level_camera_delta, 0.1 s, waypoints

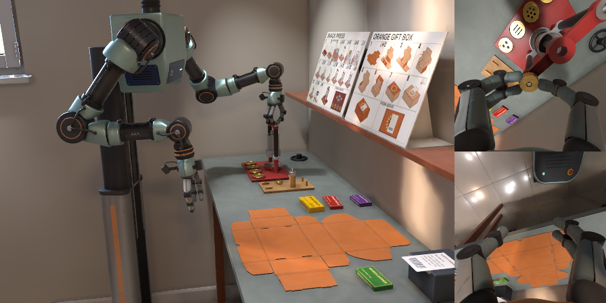R -123 518 1386, 14 99 -2, 13 0 99, 74, tips 0 -46 145, 12 45 147, -12 45 147. L 199 411 2032, 0 100 0, 66 0 75, 21, tips 0 19 129, 12 -19 131, -12 -19 130. Base. Camera 645, -1 25 97, 100 4 0

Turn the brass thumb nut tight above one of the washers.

R499499500500501500501t500500500i500500500m500500500 L499499499500580500486t500491496i500509496m500507497 B500500500
